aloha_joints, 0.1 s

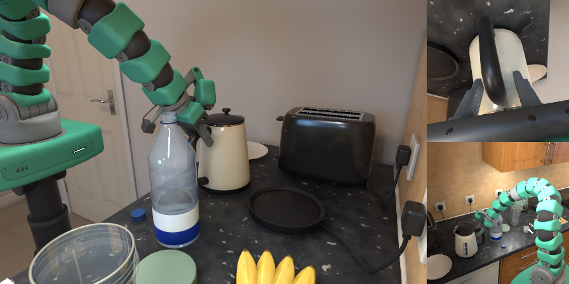R joints -16 9 24 27 -13 11 -77, 532 174 162, 11 56 -82, -98 22 2, 49. Torso joints 440. Camera 906 -371 385, -49 80 -33, 86 52 -2
[-0.283, 0.157, 0.425, 0.477, -0.222, 0.195, -1.352, 0.45, 0.440]

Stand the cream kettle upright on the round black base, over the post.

[-0.292, 0.169, 0.431, 0.481, -0.231, 0.175, -1.366, 0.45, 0.440]
